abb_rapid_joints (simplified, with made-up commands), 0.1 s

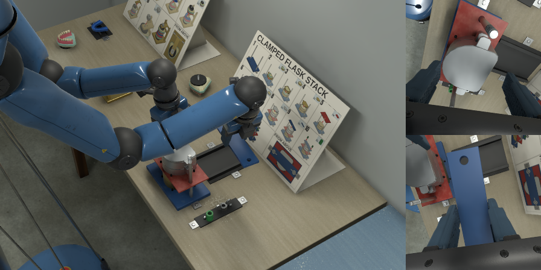R joints 1 29 78 19 -108 93, 603 -151 1052, -1 31 -95, 100 4 0, 44. L joints -32 15 92 1 -101 -36, 477 -38 996, 9 -7 -99, 93 36 6, 94. Torso joints 836. Base. Camera 120 -1134 2174, 26 65 -71, 92 -38 -1
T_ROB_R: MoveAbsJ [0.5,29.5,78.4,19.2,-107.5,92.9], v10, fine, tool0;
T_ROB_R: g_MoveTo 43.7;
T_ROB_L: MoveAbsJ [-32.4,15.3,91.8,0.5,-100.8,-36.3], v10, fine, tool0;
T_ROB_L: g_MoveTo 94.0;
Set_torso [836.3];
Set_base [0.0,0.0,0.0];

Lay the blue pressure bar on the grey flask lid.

T_ROB_R: MoveAbsJ [0.5,29.4,78.8,19.2,-107.8,93.0], v20, fine, tool0;
T_ROB_R: g_MoveTo 32.6;
T_ROB_L: MoveAbsJ [-30.2,8.7,100.7,0.1,-93.9,-20.3], v400, fine, tool0;
Set_base [-0.1,0.1,0.0];
